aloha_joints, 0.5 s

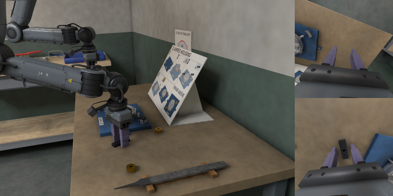R joints -16 3 4 94 -21 -77 -10, 317 -269 13, 0 0 -100, -46 89 0, 42. L joints -35 12 -17 129 5 -91 28, 214 188 141, 0 0 -100, -23 97 0, 44. Torso joints 678. Base. Camera 300 -1014 431, 15 93 -34, 98 -17 -5
[-0.616, 0.210, -0.288, 2.244, 0.087, -1.597, 0.496, 0.47, -0.285, 0.060, 0.078, 1.643, -0.371, -1.351, -0.178, 0.45, 0.678, 0.000, 0.000, 0.000]

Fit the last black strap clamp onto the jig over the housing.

[-0.616, 0.210, -0.288, 2.244, 0.087, -1.597, 0.496, 0.47, -0.285, 0.060, 0.078, 1.643, -0.371, -1.351, -0.178, 0.00, 0.678, 0.000, 0.000, 0.000]
